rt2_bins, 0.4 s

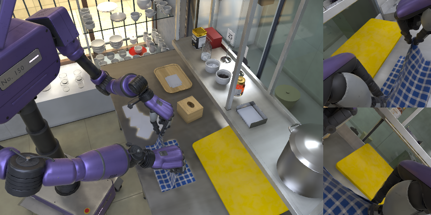R 913 89 164, 30 11 -95, 63 73 28, 0, tips 26 68 219, 29 93 221, 11 79 109, -17 75 98, -39 73 89. L 723 286 166, 0 -15 -99, -98 -18 3, 0, tips 26 -67 219, 29 -93 221, 11 -79 109, -18 -76 98, -39 -73 89. Camera 1171 -641 1476, -29 62 -73, 91 42 -1

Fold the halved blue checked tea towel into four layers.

0 127 127 126 128 128 128 255 128 128 128 128 128 128 128 128 128 128 128 128 128 128 128 128 128 128 128 128 128 255 128 128 128 128 128 128 128 128 128 128 128 128 128 128 128
